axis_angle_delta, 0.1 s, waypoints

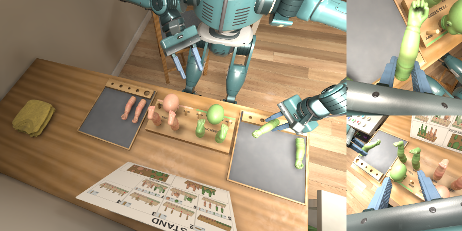R 434 -43 297, 48 53 -70, 69 -72 -8, 50. L 466 266 141, 3 -38 -92, -67 -69 26, 28. Base. Camera 803 59 755, -39 -21 -90, -32 95 -8

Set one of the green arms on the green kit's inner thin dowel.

right position: -0.7 2.4 4.0; rotation: 0.31 -0.55 0.78 14.5; gripper: 4.9
left position: 0.1 -4.0 2.5; rotation: -0.45 -0.21 -0.87 17.7; gripper: 0.0
base: 0.0 0.1 0.0
